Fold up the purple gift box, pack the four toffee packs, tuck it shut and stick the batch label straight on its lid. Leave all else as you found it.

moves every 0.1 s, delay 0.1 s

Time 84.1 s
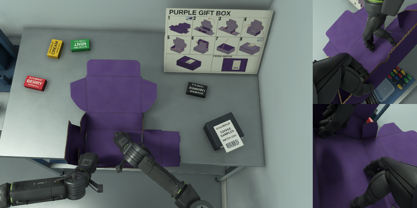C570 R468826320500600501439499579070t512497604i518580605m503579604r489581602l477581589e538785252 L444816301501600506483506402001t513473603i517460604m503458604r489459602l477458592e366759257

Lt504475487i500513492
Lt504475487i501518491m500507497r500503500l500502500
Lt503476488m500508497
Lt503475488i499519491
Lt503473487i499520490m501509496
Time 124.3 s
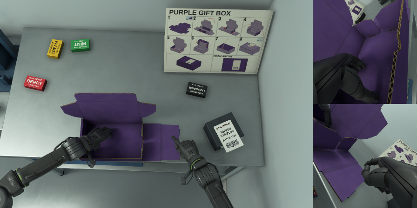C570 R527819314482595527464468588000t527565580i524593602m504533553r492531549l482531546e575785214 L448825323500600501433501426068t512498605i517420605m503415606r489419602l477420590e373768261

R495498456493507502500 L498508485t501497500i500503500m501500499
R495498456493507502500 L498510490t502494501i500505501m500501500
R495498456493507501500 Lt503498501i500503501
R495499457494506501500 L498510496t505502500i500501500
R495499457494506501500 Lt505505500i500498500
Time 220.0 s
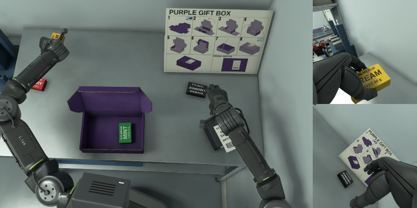C570 R551774350498599517487483598070t513498604i518580605m504581605r490581602l477581589e589743253 L397799426516586547594500467045t513491605i518434605m503434605r489434602l477435592e373754331

L550465461499524500500
L551465461499524500500
L551465461499524500500
L551465462500524500500e494492492
L551465461500524500500e497489494
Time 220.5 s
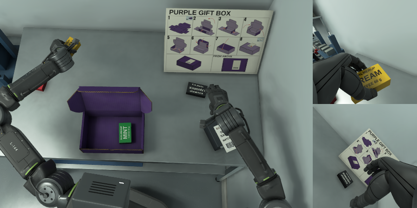C570 R552774350498599517487483598070t513498604i518580605m504581605r490581602l477581589e589743253 L417786412530587540580500439045t513491605i518434605m503434605r489434602l477435592e368752326

L551465462500524499500e500487496
L549466463499523499500
L536475472499518499500
L521485483t499478496r501502500l501502500
L510494492500505500500
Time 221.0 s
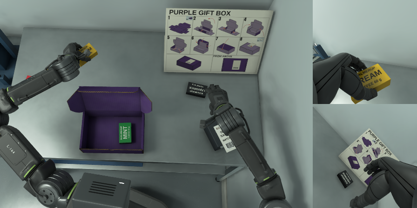C570 R552774350498599517487483598070t513498604i518580605m504581605r490581602l477581589e589743253 L435774399540587530559500419045t513491605i518434605m503434605r489434602l477435592e368748324

hold
hold
hold
B499500501
B490502511
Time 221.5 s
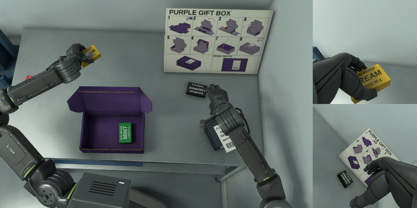C570 R552774350498599517487483598070t513498604i518580605m504581605r490581602l477581589e589743253 L436773398541587529557500418045t513491604i518434605m503434605r490434602l478435592e368748324

B476504527
B462505542
B456505549
B458505547
B469504534
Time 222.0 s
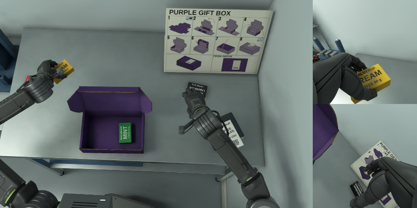C570 R525772344496598517473482595070t513498604i518580605m504581605r490581602l477581589e577743254 L404773374537586535568500427045t513491604i518434605m503434605r490434602l478435592e348748293

B486502516
hold
hold
L500500501
hold
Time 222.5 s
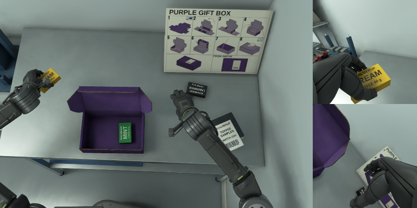C570 R522774345495599516470483594070t513498604i518580605m504581605r490581602l477581589e574743255 L400774372535587535570500429045t513491604i518434605m503434605r490434602l478435592e345748288

hold
hold
hold
hold
hold
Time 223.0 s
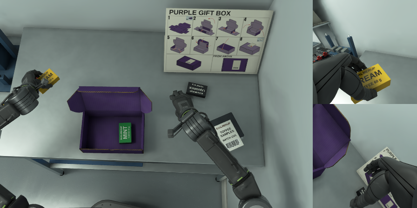C570 R521774344495599516470483594070t513498604i518580605m504581605r490581602l477581589e574743254 L399774371535587535570500429045t513491604i518434605m503434605r490434602l478435592e345748287

hold
L489490482496506500500
L480481467491512501500e483507476
L480477454489517500500e480505468
L491478448488520499500e483498468
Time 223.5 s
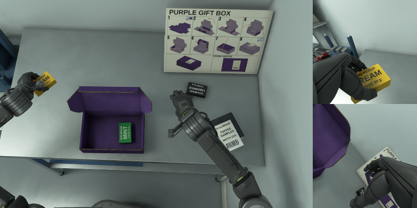C570 R521774344495599516470483594070t513498604i518580605m504581605r490581602l477581589e574743254 L395770364538589526564496423045t513491604i518434605m503434605r490434602l478435592e341750282

L513484449490520497500e490493477
L534490452491519495500
L548495456493518494500
L555499459494517493500
L559504462496517494500
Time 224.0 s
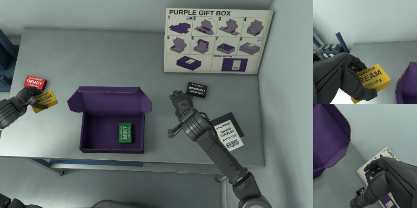C570 R521774344495599516470483594070t513498604i518580605m504581605r490581602l477581589e574743254 L406766345547588506542484411045t513491604i518434605m503434605r490434602l478435592e338747276

L561508466497516494500
L563515472500515496500e516479516
L564521479502514497500e521476520
L564527486504513498500e527474525
L564531490506512499500
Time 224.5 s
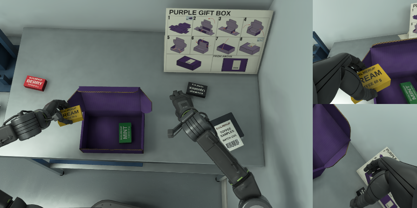C570 R521774344495599516470483594070t513498604i518580605m504581605r490581602l477581589e574743254 L430772336551586497523483404045t513491604i518434605m503434605r490434602l478435592e345739282

L563533494507512499500
L563535496508511499500
L562536497508511500500
L563536497508511500500e555490542
L563536497508511500500e559495541
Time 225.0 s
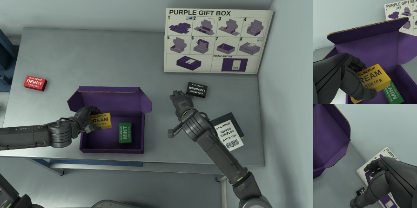C570 R521774344495599516470483594070t513498604i518580605m504581605r490581602l477581589e574743254 L454785335550587498509493401045t513491604i518434605m503434605r490434602l478435592e361732297

L560535497508510500500e558502539
L544526497506508499500e544505528
hold
hold
hold
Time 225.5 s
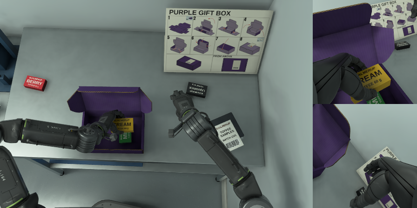C570 R521774344495599516470483594070t513498604i518580605m504581605r490581602l477581589e574743254 L470794335550587499500500400045t513491604i518434605m503434605r490434602l478435592e376732307

hold
L500500499
L500502499t501477496r500503500l500501500
L500513498
L500525496
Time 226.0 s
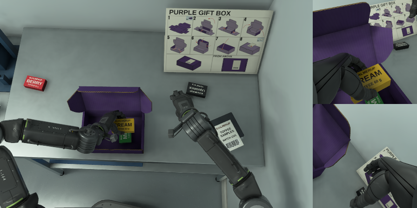C570 R521774344495599516470483594070t513498604i518580605m504581605r490581602l477581589e574743254 L471795335550586500499500400045t513491604i518434605m503434605r490434602l477435592e377733308

L500536496
L500540496e509524514
L499540497e509524513
L499536497
L499530498
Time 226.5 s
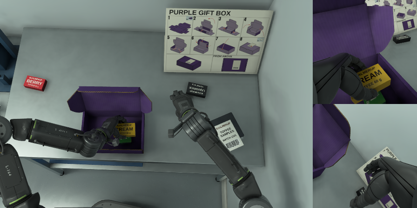C570 R521774344495599516470483594070t513498604i518580605m504581605r490581602l477581589e574743254 L471810334550587499499500400045t513491604i518434605m503434605r490434602l477435592e380742313

L499522498
L499513499
hold
L500502499
hold
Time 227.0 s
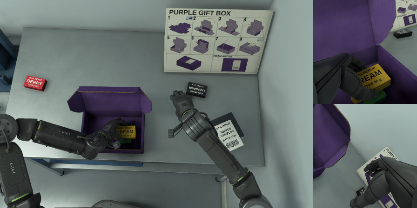C570 R521774344495599516470483594070t513498604i518580605m504581605r490581602l477581589e574743254 L471816334550586500499500400045t513491604i518434605m503434605r490434602l477435592e380746315

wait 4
L498500499
hold
hold
hold
Lt499477496l501501500
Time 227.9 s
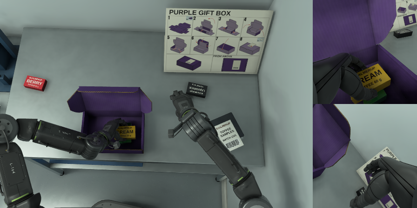C570 R521774344495599516470483594070t513498604i518580605m504581605r490581602l477581589e574743254 L471816334550586500499500400045t513491604i518434605m503434605r490434602l478435592e380747315

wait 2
Lt500488499i500506499m500503499r500501500
Lt501500500i500500501m500501500r500501500l499500500
Lt500501500i500499500m500499500r500499500l500499500
Lt500501500i500498500m500498500r500498500l500498500
Lt500501500i500498500m500497500r500497500l500497500
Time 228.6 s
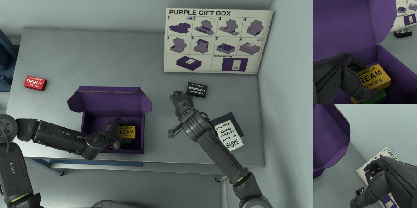C570 R521774344495599516470483594070t513498604i518580605m504581605r490581602l477581589e574743254 L471816334550586500499500400049t513494604i518432605m503433605r490433602l478434592e380747315

Lt500502500i500497500m500497500r500497500l500497500
Lt500505500i500494500m500493500r500492500l500490499
Lt499503500i500494500
hold
Lt499499500l500498500
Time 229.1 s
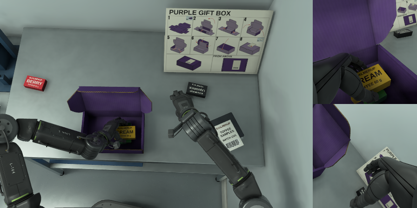C570 R521774344495599516470483594070t513498604i518580605m504581605r490581602l477581589e574743254 L471816334550586500499500400060t513497605i518425606m503425605r490425602l477424591e380747315

Lt500499500
hold
hold
R510512514498506500500t500499500i500501500m500501500r500501500 L500481499
R520525529496512500500 L499463499501501501500e495474489
R528537541495517500500i500501500 L497451498502504502500e490465483
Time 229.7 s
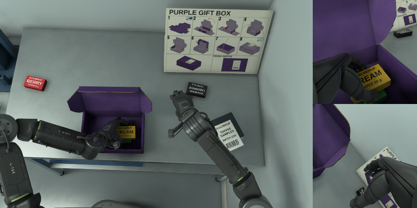C570 R522775346496599516473484595070t513498604i518581605m504581605r490582602l477581589e573744256 L471814333550586500499500400059t513496605i518425606m503425605r490425602l477423591e379744313

R532541546494519500500 L494450497504509503500e485463478
R533543547494520499500 L491458495506514505500e482471478
R534542548494521499500 L489467494508518506500e480479479
R534542548495521499500 L488477493509521507500e480484481
R534542549495521499500 L487483494509522508500e480490483
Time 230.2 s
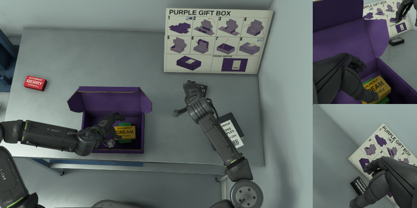C570 R535791364498600507498493600072t513497604i518581605m504581605r490582602l477581589e566748270 L468798332545589498484506401059t513496605i518425606m503425605r490425602l477423591e373733305

R534543549495521499500 L487487493509522508500e479497486
R532541546495520499500 L488489493510521508500e478504489
R523530533497515499500 L487491493510521507500e478509490
R513517518 L487491493509521507500e480511491
L487492492509522507500
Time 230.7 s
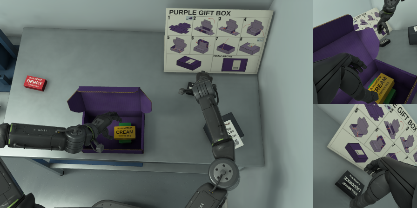C570 R547806381499600500522501598072t513497604i518581605m504581605r490582602l477581589e553756284 L463793330534594499456515412059t513496605i518425606m503425605r490425602l477423591e364733300

R502501501 L488492492509522508500e483506490
L488493492510522508500e484507491
L488493493510522508500e486506491
L488493493510522508500e486507492
L488493493509522508500e486510493
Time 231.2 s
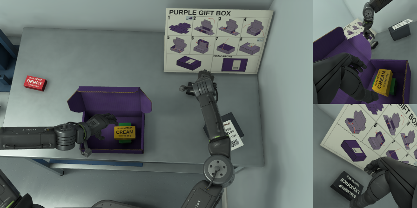C570 R548807382500600500524500597072t513497604i518581605m504581605r490582602l477581589e552757284 L457791328524597502430519431059t513496605i518425606m503425605r490425602l477423591e357736296

L488493492509521508500e487509493
L488494493509520507500e489506492
L491495494507515505500
hold
hold
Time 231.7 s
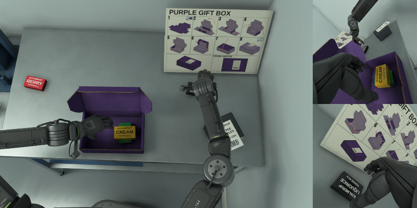C570 R548807382500600500524500597072t513497604i518581605m504581605r490582602l477581589e552757284 L453788325516598508414518453059t513496605i518425606m503425605r490425602l477423591e353738293

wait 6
R499499498
hold
hold
hold
R499510500
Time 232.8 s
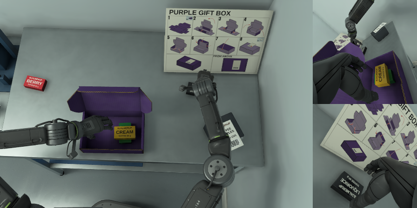C570 R547807382500600500524500597072t513497604i518581605m504581605r490582602l477581589e552757284 L452788325516598508413518455059t513496605i518425606m503425605r490425602l477423591e353738293

R499521502
R499529502
R499531502
R499528501
R499526500
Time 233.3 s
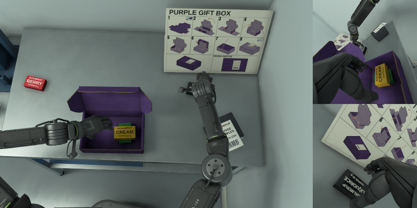C570 R547816383500600500524500597072t513497604i518581605m504581605r490582602l477581589e551762286 L452788325516598508413518455059t513496605i518425606m503425605r490425602l477423591e353738293

R500523499
R500521498
R500515498
hold
hold
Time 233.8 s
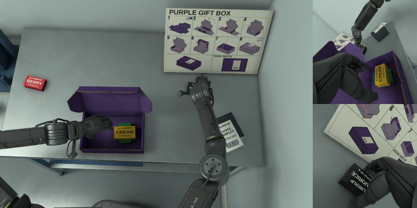C570 R547824383500600500524500597072t513497604i518581605m504581605r490582602l477581589e550766287 L452788325516598508413518455059t513496605i518425606m503425605r490425602l477423591e353738293

hold
hold
Rt500503500i500496500m500497500r500497500l500497501
Rt500505500i500494500m500495500r500495500l500495502
Rt500505500i500494500m500495500r500494500l500495502
Rt500505500i500494500m500495500r500494500l499495501
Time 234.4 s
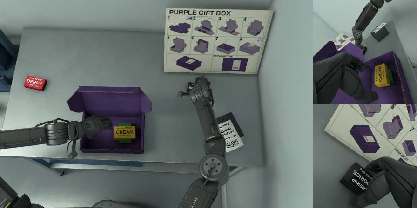C570 R547825383500600500524500597064t513501605i518577605m504578605r490578602l477576591e550766287 L452788325516598508413518455059t513496605i518425606m503425605r490425602l477423591e353738293

Rt500505500i500494500m500495500r500495500l500495500
Rt500505500i500494500m500495500r500495500
Rt500505500i500494500m500495500r500495500l500497500
Rt500504500i500494500m500495500r500495500l500496500
Rt500504500i500495500m500495500r500495500l500495500
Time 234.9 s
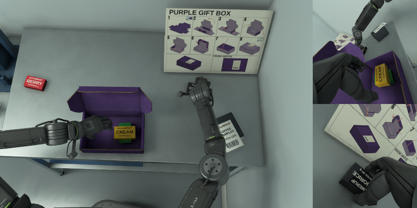C570 R547825383500600500524500597050t513507605i518568605m504571605r490570602l477569592e550766287 L452788325516598508413518455059t513496605i518425606m503425605r490425602l477423591e353738293

Rt500499500i500501500m500495500r500495500
Ri500501500m500495500r500495500l500501500
Rt500501500i500499500m499500500r500495500l500501500
Rt500511500i500495500m499500500r499500500l499500500
Rt500520498i500491499m500498499r500499500l499500500
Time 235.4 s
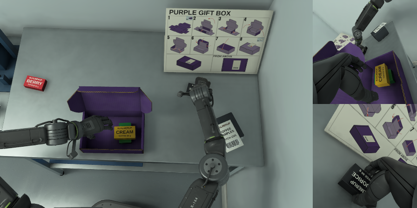C570 R547825383500600500524500597049t513505605i518568605m504566605r490565602l477567592e550766287 L452788325516598508413518455059t513496605i518425606m503425605r490425602l477423591e353738293

Rt501524497i500489499m500495499r500497500l500499500
Rt501521497
Rt501522497i499487498m500492499r500495499
hold
Rl500499500
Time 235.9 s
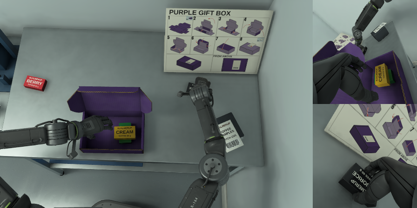C570 R547825383500600500524500597045t514509605i518566605m503566605r489565602l477566592e550766287 L452788325516598508413518455059t513496605i518425606m503425605r490425602l477423591e353738293

Rt500523496m501494498
hold
R500497499
R500482499e498491502
R499465498e500481500
R495451492
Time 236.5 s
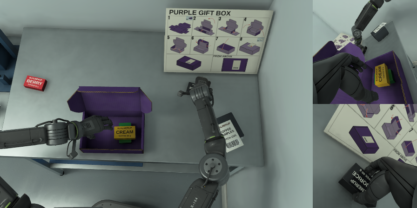C570 R547821383500600500524500597045t514509605i517566605m503566605r489565602l477565592e551764286 L453788325516598508413518455059t513496605i518425606m503425605r490425602l477423591e353738293

R490447484
R481453470501499501500
R473462457501498501500
R466471446501497502500t499522496i500487498m500494499r501496500l500499500e531471465
R462476440501496502500e528474465
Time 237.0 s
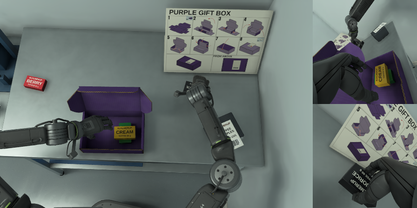C570 R540804373499600502523498597045t514509605i517566605m503566605r489565602l477565592e560752277 L452788325516598508413518455059t513496605i518425606m503425605r490425602l477423591e353738293

R459480438501496502500e524478467
R456482439501496502500e519482471 L500500499
R451484444500496502500
R445487450499496501500
R439490459499495501500
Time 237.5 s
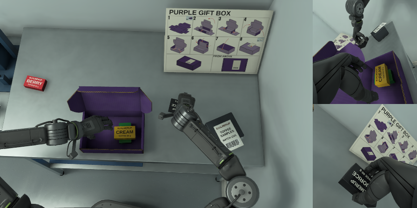C570 R522797351497600504518496598045t514508605i517566605m503566605r490565602l477565592e567744267 L453788325516598508413518455059t513496605i518425606m503425605r490425602l477423591e353738293

R433492467499495500500e482485514
R429496475499495500500e473485523
R426498481498495499500e464485530
R425499485498495499500e458487533
R425500487499495499500e453489534
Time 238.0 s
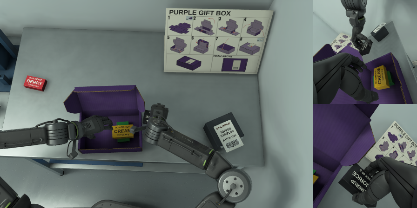C570 R495795341498600503512498599045t513508605i517566605m503566605r490565602l477565592e556738275 L453788325516598508413518455059t513496605i518425606m503425605r490425602l477423591e353738293

R425500487499495499500e450491532
R425500488499495500500e446491530
R425500488499495500500e439484524
R425500488499495500500e436484520
R429500488499495499500e439488516
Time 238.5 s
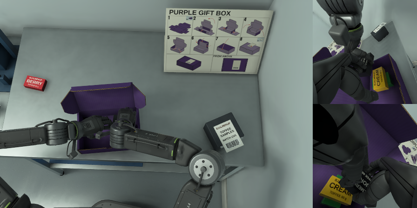C570 R466796337500600501505499600045t513508605i517566605m503566605r490565602l477565592e534733286 L452788325516598508413518455059t513496605i518425606m503426605r490425602l477423591e353738293

R448500490
R462498490t504524497i500489498r500497499 Li501489499m503491500
R508499499500501498500 L505500499500501502500t500494500i500489499m503493500r501506500l500506501
Li500484498m504490499
Li500483498m504489499
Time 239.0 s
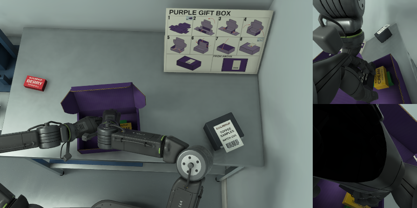C570 R459796336491600498501502600045t510508605i518565605m503566605r489566602l477566592e533734287 L449788325521597510415523453044t513493605i518437606m501435605r489428602l477428592e349742290

Li499486498m504491499
Li499488499m505494500
L498499498t500505500i498483498m505490499r500495500l500497500
L494498497t500510500i497478497m506484498r500489500l500493498
Rt501523496i500488498l500499500 L485497495t500512500i497474496m507481498r500488500l500492498
